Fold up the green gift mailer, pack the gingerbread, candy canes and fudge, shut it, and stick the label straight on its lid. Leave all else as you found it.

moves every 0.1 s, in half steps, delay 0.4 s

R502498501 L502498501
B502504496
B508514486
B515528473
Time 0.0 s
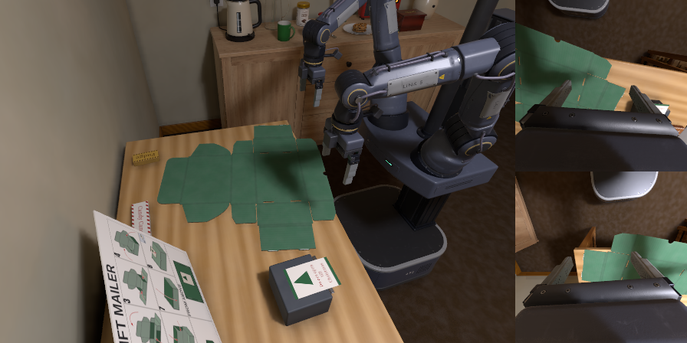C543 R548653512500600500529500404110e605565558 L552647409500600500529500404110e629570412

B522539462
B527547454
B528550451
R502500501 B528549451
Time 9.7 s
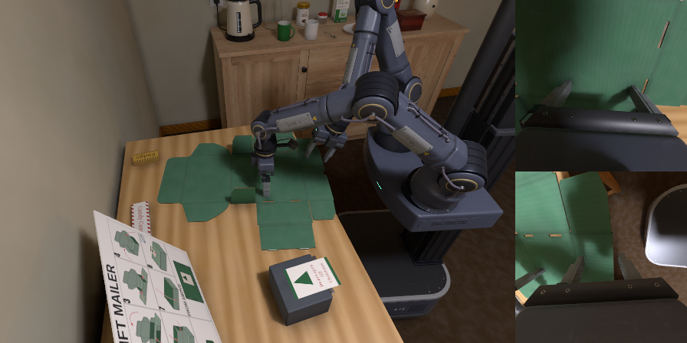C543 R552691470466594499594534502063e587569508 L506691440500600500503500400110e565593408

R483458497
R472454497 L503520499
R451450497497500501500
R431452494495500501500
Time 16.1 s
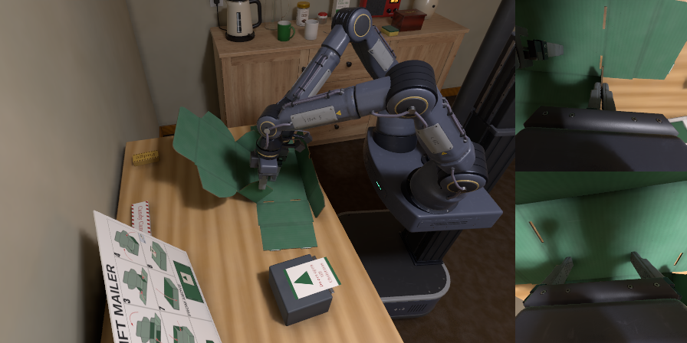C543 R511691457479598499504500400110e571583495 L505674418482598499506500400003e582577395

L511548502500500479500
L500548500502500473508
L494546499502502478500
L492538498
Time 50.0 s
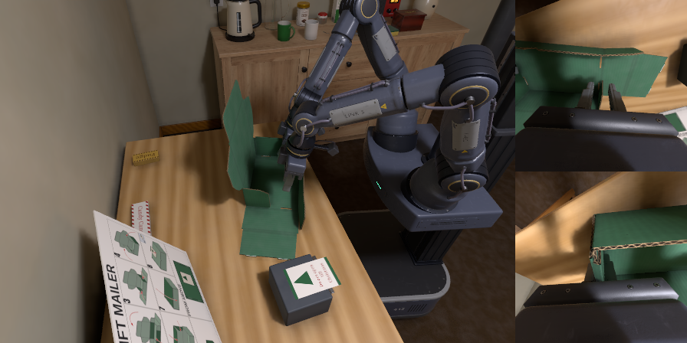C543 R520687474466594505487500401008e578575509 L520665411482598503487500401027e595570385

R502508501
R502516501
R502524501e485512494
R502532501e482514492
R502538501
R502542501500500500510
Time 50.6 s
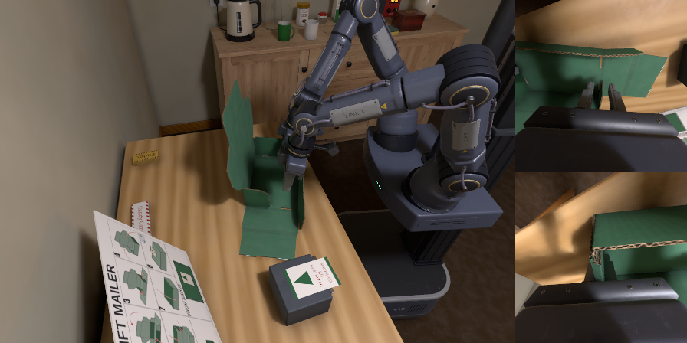C543 R520688474466594505487500401008e578576509 L520665411482598503487500401027e595570385

R502542501500500500505
hold
R501536503
R500534504
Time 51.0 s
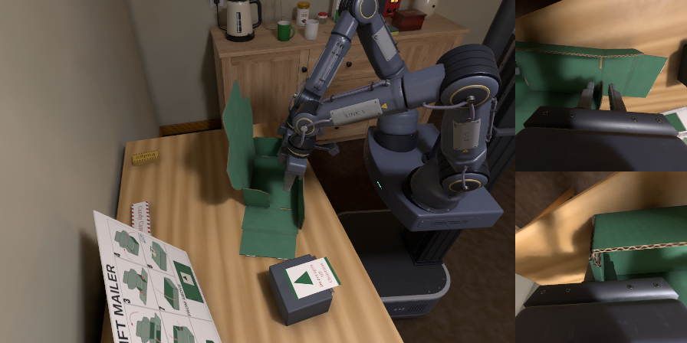C543 R520688474466594505487500401009e577576509 L520665411482598503487500401027e595570385

hold
hold
hold
R497534505
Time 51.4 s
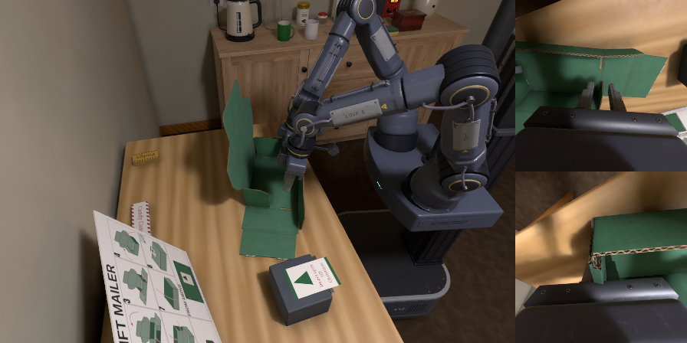C543 R520689473469595502488499401014e576577510 L520665411482598503487500401027e595570385

hold
hold
L503498502492540502540
L508498502484578504540
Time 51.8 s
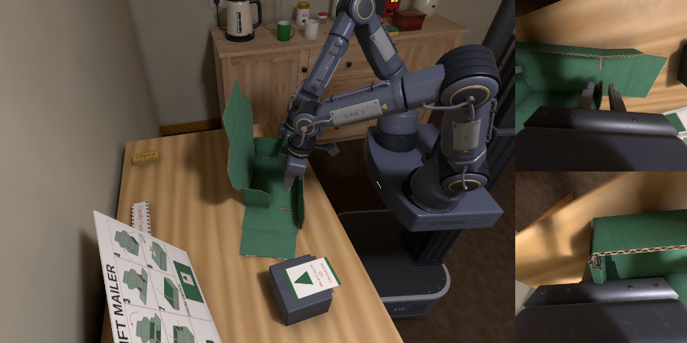C543 R520689473470595502488498401014e576577511 L520665411482598503487500401027e595570385

L508498502482592503540
L507498504482592503540
L508498502482592503540
L510498503481596505540
L510498503483594506540
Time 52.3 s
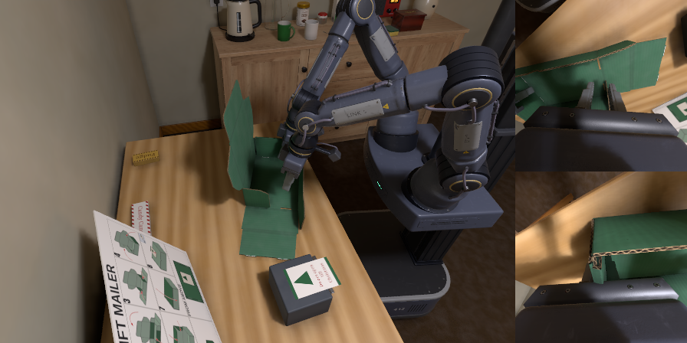C543 R520690473470595502488498401014e576577511 L521665411481598502444491417036e596571383

L507502504484588504540
L502526501490554501529
L495546501e474518494
L486540504e472518497
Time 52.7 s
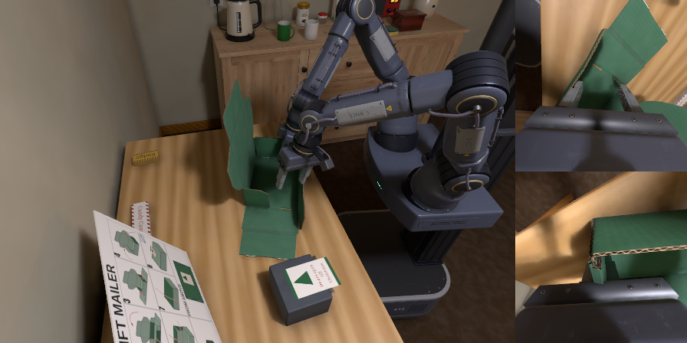C543 R521690473470595502488498401014e576577511 L523664412479598502408481466074e596571380

L479518504
L475508504
L479506504499500502496
L489508503
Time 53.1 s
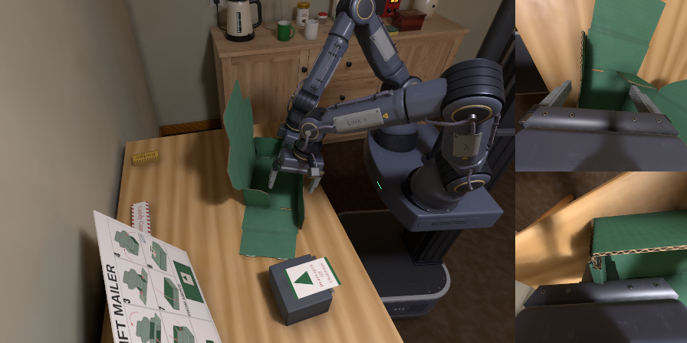C543 R521690473470595502488498401014e576577511 L522671412479598503402479499110e593574377

L497512501500500500489
L503516499
L504516500501500503486
L503514499501500503500
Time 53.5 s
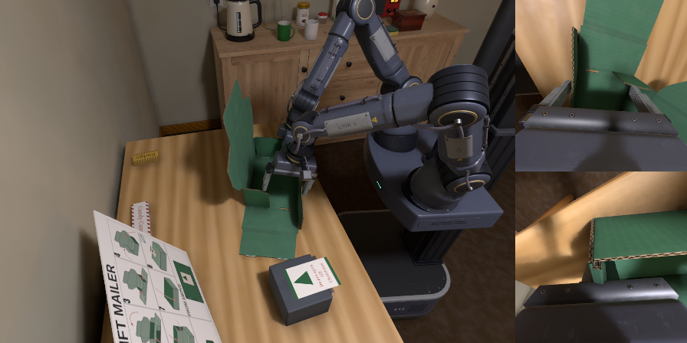C543 R520689473470595502488498401014e576577511 L518673413479598503402479499110e589576378

L502512501
hold
hold
hold
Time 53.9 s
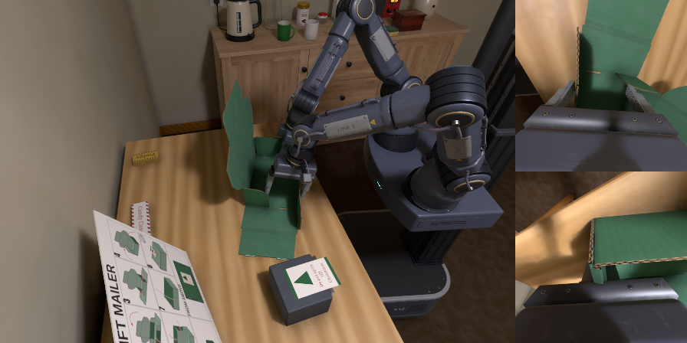C543 R521690473470595502488499401014e576577511 L519676413479598503402479499096e589577378

R497526505 L500508500
R497518505 L500510500
R497512505 L500512500
R497508505 L500512500499500497495
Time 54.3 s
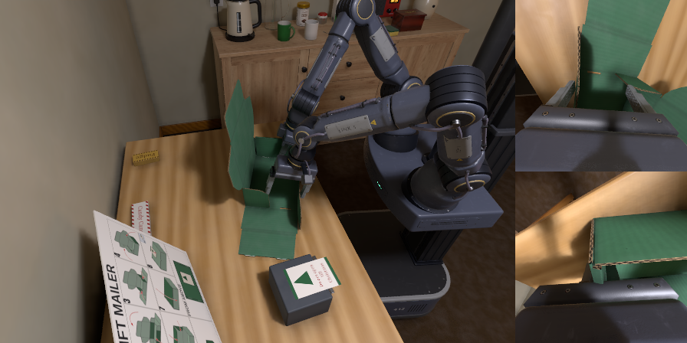C543 R521690473470595502488499401014e576578511 L519676413478598503402478499096e589577378

L503514499
R498510503 L505512499
L504512500
hold
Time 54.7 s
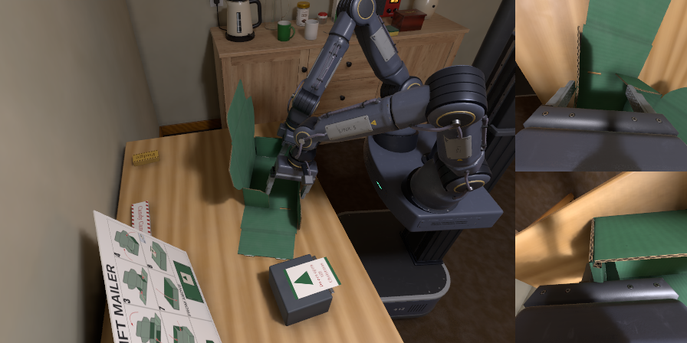C543 R520689473469595503487499401014e576577511 L519677413478597503403478499096e589577378

hold
L504508500
R500518504
R501522503
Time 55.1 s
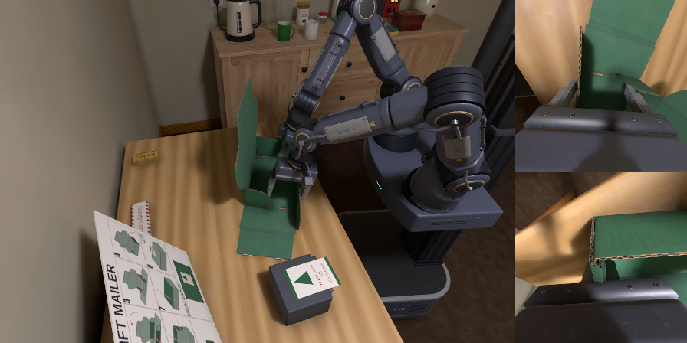C543 R520689473468595503487499401014e577577510 L520678413478597503403478499091e588577378

R501528503
R501532503
R500534504
R500536504
hold
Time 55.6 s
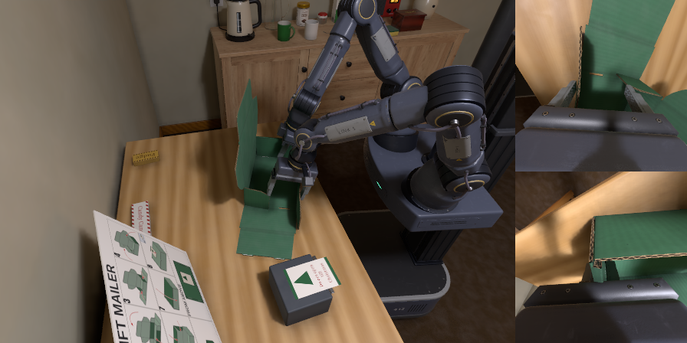C543 R520689473468595503487499401014e577577510 L520678413477597503403477499091e588577378

hold
R498524503
R498512503
R496506502
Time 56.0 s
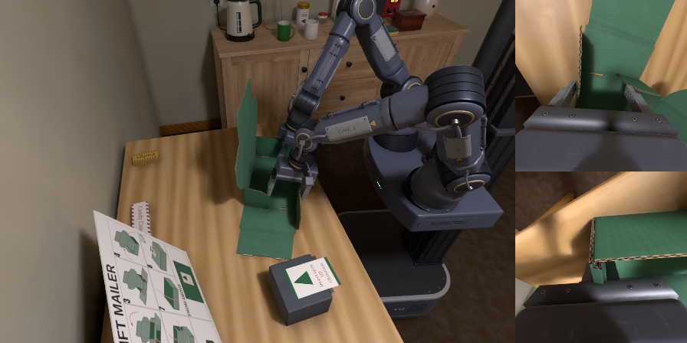C543 R520689473469595503487499401014e576577510 L520678413477597503403477499091e588577378

R496500502504502509494 L503508499
R497498501
R499498502
hold
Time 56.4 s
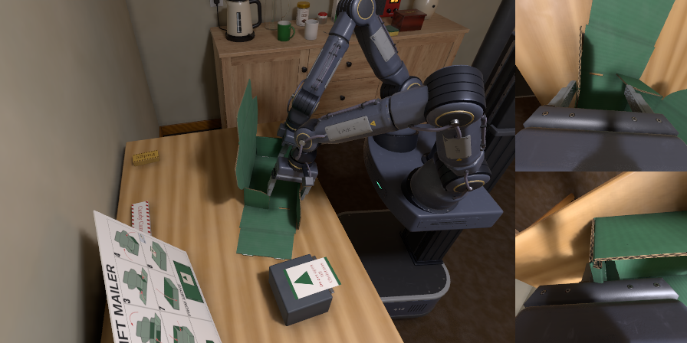C543 R520689473469595503487499401014e576577510 L520678413477597503403477499091e589577378

hold
R499502497499498502497
hold
hold
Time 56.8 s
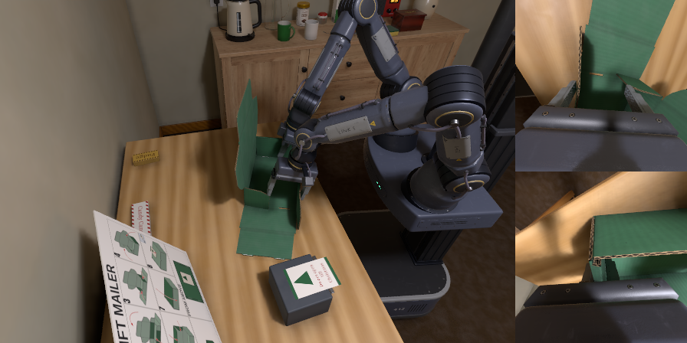C543 R520688474467594505486500401010e577576509 L520678413477597503403477499091e589577378

R501508498
R500516500
R500524500
R500530500
R500536500
R500538500
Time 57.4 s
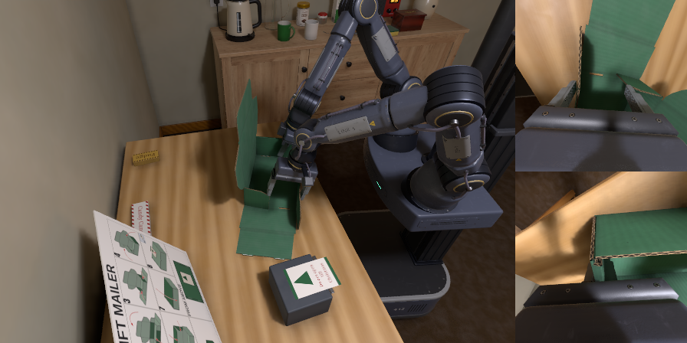C543 R520688474467594505486500401008e577576509 L520678413477597503403477499091e588577378

R502538501
hold
hold
R500500500500500500500
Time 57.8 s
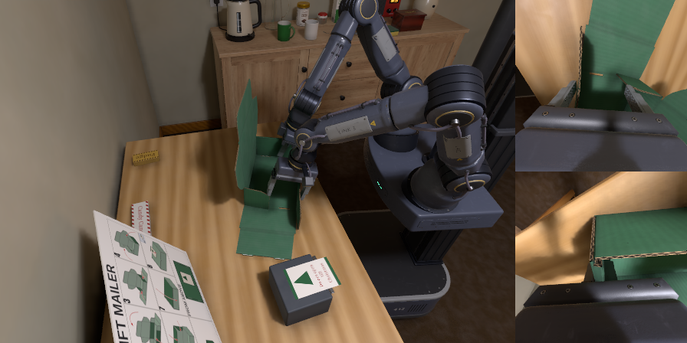C543 R520688474467594505486500401009e577576509 L520678413477597503403477499091e588577378

hold
hold
hold
hold
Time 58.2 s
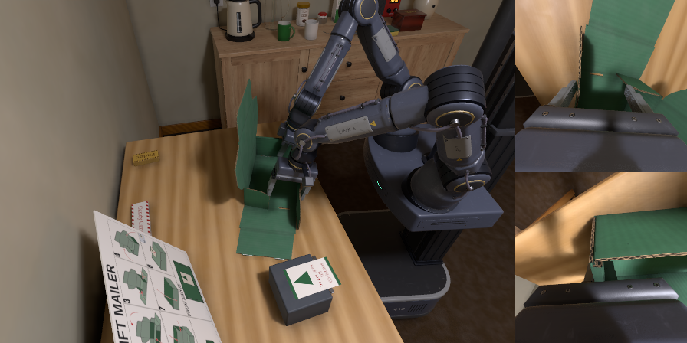C543 R520689474467594505486500401009e577576509 L520678413477597503403477499091e588577378

R502498501500500500500
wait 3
R500518500499498502505 L511476502
R500532500501496503500 L516444500502496497464
R502536501 L513428498506474497500
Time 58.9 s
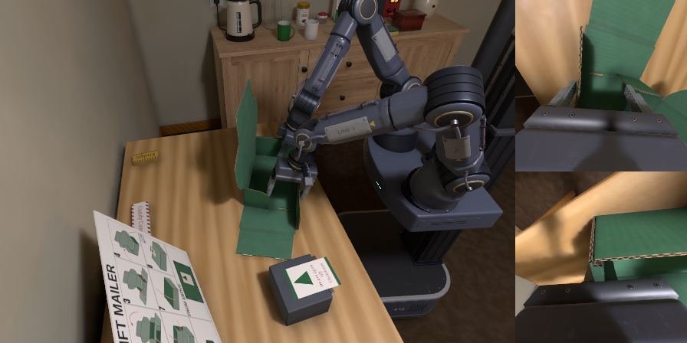C543 R520689474467594505485500401009e577576509 L519678413477597503403477499091e589577378

L507438495510448494460
L509460493513432494460
R500534504 L515486490511426493460
L516498489510424492460
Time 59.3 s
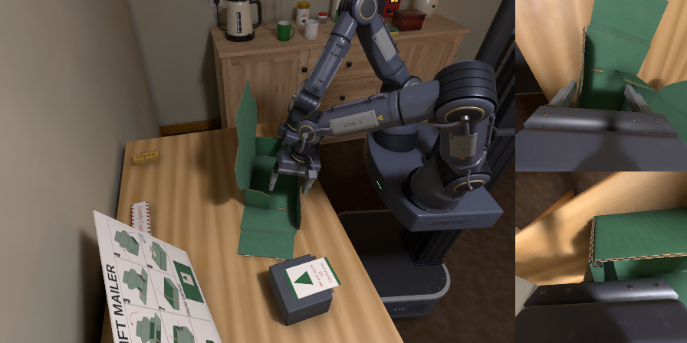C543 R520689473467594504487500401014e577576509 L522670413478598503403478495091e592574378

R499532506 L514500488511420490460
L514500488511420490460
L514500488511422493460
L516500489511424493462
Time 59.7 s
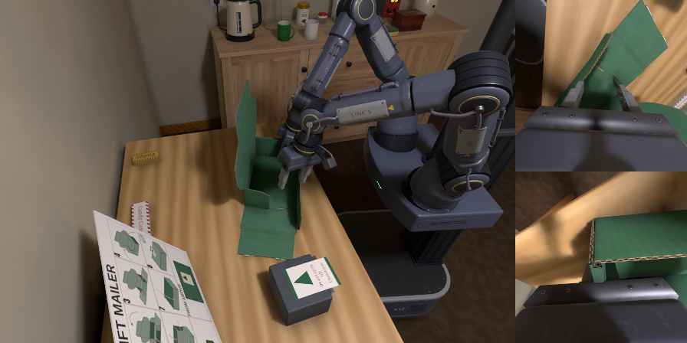C543 R520690473469595503487499401014e576577510 L524664411482598501417485446056e597571379

L515500490510430492500
L509498493506456494500
L501498498
L500500500500498500500
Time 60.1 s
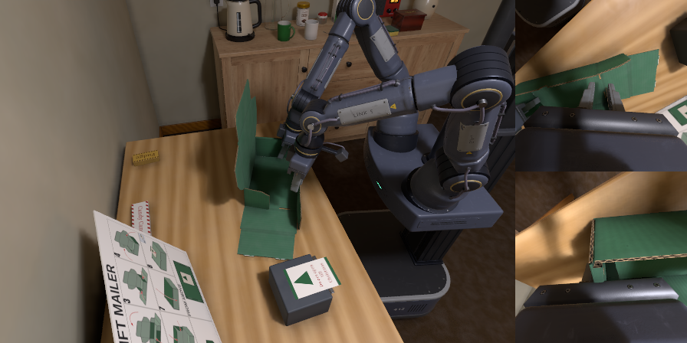C543 R520690473470595503487499401014e576577510 L528664408488599501468497405009e599569382

L499500502500500500500
hold
R499528506504502509486 L504498498
R497514505 L518500478499502495500
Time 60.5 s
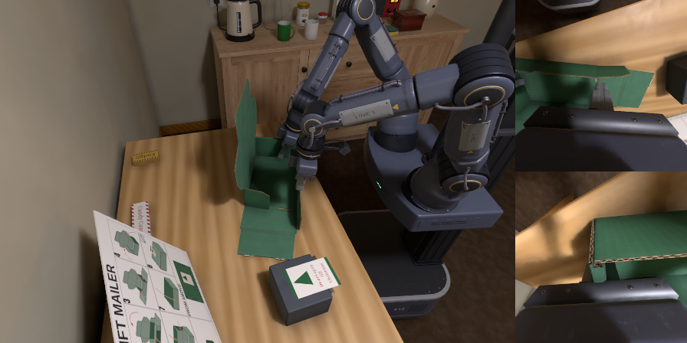C543 R520690473470595503487499401014e576577510 L529664407491600501487500401000e599569383

R495500504 L533500456499502490500
R496498500 L539498446498500487500
R490496497 L539504449498500487500
R467498481 L524544468
R443500467 L505584484
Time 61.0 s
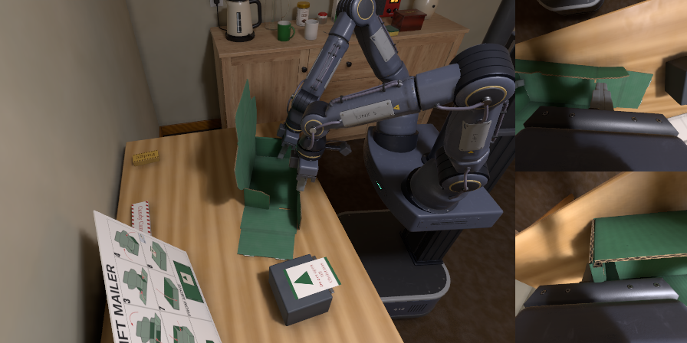C543 R520689473470595503487500401009e576577510 L531664403493600501487500401000e601569381

R455504474 L494604494
R481510493 L490598494
R496514500500502504500 L469570486
R497516501 L439538478
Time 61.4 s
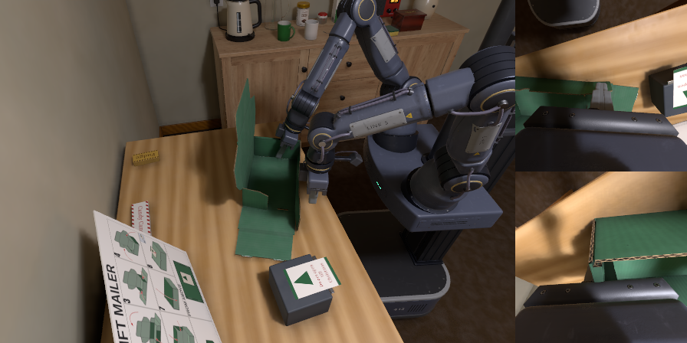C543 R515689470467594505487500401008e573579506 L537670394500600500487500401000e599570379

R497518501 L422516482
L418506494
L420500518
L430498540
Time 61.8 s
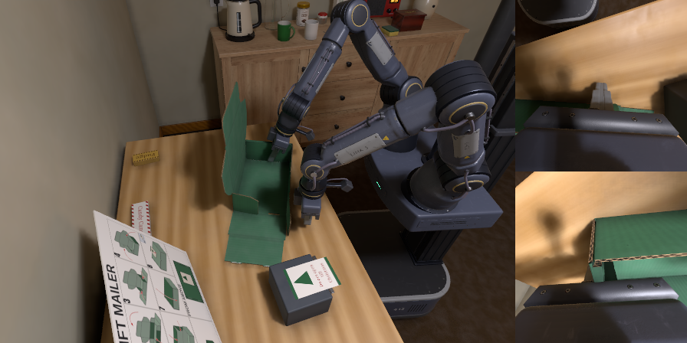C543 R511689468469595504487500401008e572581506 L533687393500600500487500401000e589576379

L449498563
L469498577
L496498579
L521498579
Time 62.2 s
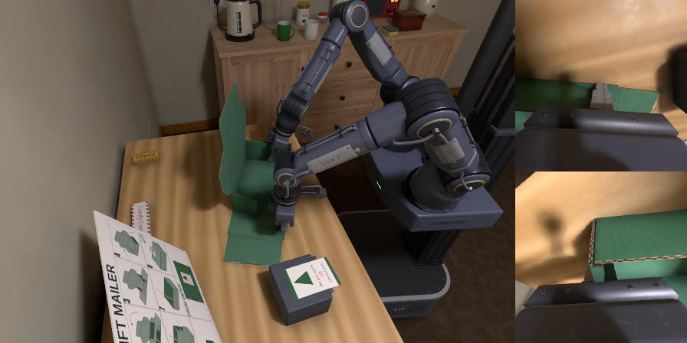C543 R511689468470595505485500401008e571581506 L514689393500600500486500401000e576586382

L547500567
L559500549
L543498525
L516492509
